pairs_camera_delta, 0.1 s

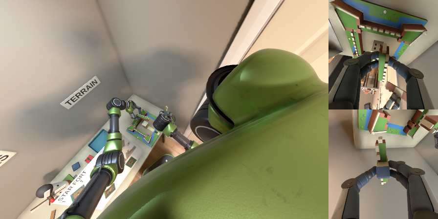R 6 35 833, -20 -24 95, -94 -24 -26, 19, tips 0 -18 145, 12 18 146, -12 17 146. L -202 51 884, 39 61 69, 40 -79 47, 13, tips 0 15 144, 12 -15 146, -12 -14 146. Base. Camera 1745, 0 -49 -87

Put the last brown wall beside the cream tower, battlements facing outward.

R: position x=+0 y=+0 z=+0 grip=-15 thumb thumb_x=+0 thumb_y=+12 thumb_z=-4 index index_x=+0 index_y=-9 index_z=-3 middle middle_x=+0 middle_y=-11 middle_z=-4 | L: position x=+47 y=-15 z=+39 rotation rx=+3.2 ry=-2.7 rz=+9.0 grip=-12 thumb thumb_x=+0 thumb_y=-12 thumb_z=-5 index index_x=+0 index_y=+10 index_z=-4 middle middle_x=+0 middle_y=+11 middle_z=-4 | base forward=+0 left=+0 turn_left=+0.0
